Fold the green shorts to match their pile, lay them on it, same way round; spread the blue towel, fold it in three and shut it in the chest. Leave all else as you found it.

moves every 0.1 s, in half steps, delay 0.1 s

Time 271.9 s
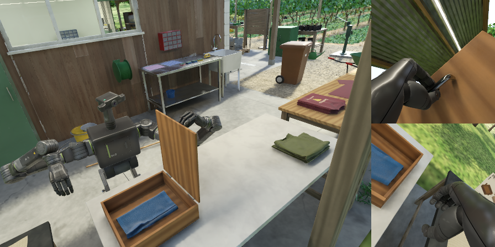C528 R342682449500600500559500420045t515517624i521577625m504577625r487577622l473579609e259672474 L477628487422525443528596503000t516461623i518450624m504453622r488453621l472450609e486696549

L450490466513500484500t499478491
L446492465513500484500
L446496465513500484500
L446498465513500484500t499477490r500501500
L447500463513500484500e494474484
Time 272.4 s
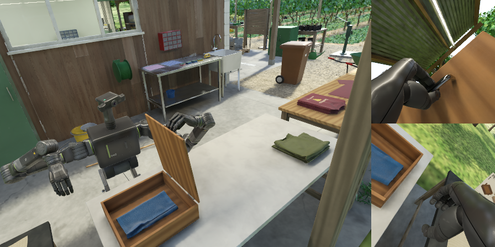C528 R342682449500600500559500420045t515517624i521577625m504577625r487577622l473579609e259672474 L466628480425538446539591511000t515461624i518450624m504453622r488453621l472450609e484690544

L447502463513500484500e493474485
L447506463513500484500l501502499
L447508463513500484500
L447510463513500484500
L450512466513500484500r500502499
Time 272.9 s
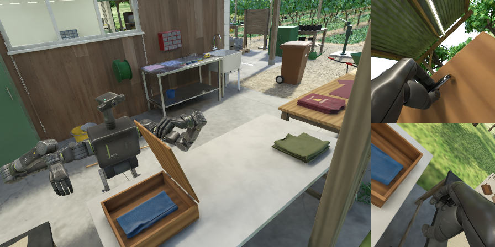C528 R342682449500600500559500420045t515517624i521577625m504577625r487577622l473579609e259672474 L454631471431553450551584520000t515461623i518450624m504453622r488453621l472450609e481685540

L450514466513500484500
L454516468513500484500t499478491
L456518470511500485500
L458518473511500485500
L461518473511500485500t498478491l501502499
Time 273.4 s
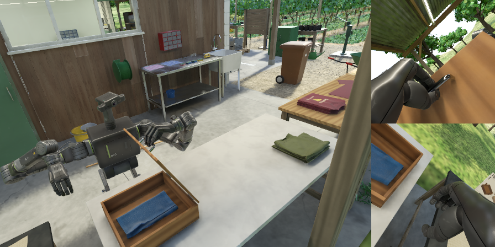C528 R342682449500600500559500420045t515517624i521577625m504577625r487577622l473579609e259672474 L443636463439566456561574527000t515460623i517450625m504453623r487453621l472450609e477681534

L462518474510500487500
L465518477508498488500
L469518479509498489500i502514494
L472516482508500491500e489486491
L476516484508500491500
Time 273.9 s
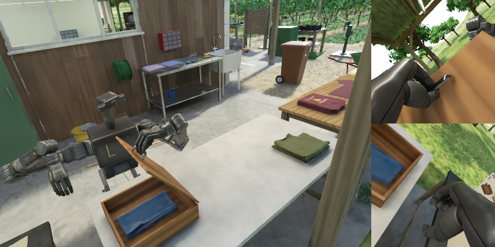C528 R342682449500600500559500420045t515517624i521577625m504577625r487577622l473579609e259672474 L434641457447575461569565533000t514460624i517450625m504452623r487453621l471450609e474677531

L481514487506500492500
L489508493
Lt498479491
hold
hold
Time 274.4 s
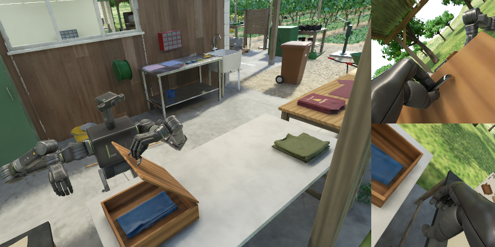C528 R342682449500600500559500420045t515517624i521577625m504577625r487577622l473579609e259672474 L430644454450579464572561534000t514460624i517449625m504452623r487453621l471450609e472676529

L496502498502498499500
L489508493503498495500l501503499
L478516487506500492500
L474520482508500491500
L470526481509500489500r500501499
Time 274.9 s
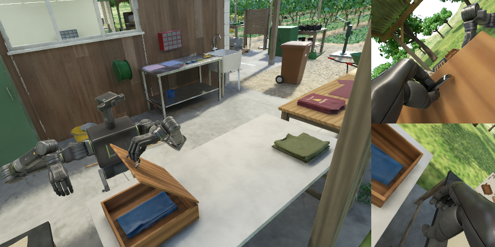C528 R342682449500600500559500420045t515517624i521577625m504577625r487577622l473579609e259672474 L427647451454582467574556536000t514460624i517449625m504452623r487453621l471450609e470675527

L469530479510500487500t497479491
L466534476511498485500
L464538476513498484500
L464542476513498484500
L466542476513500484500
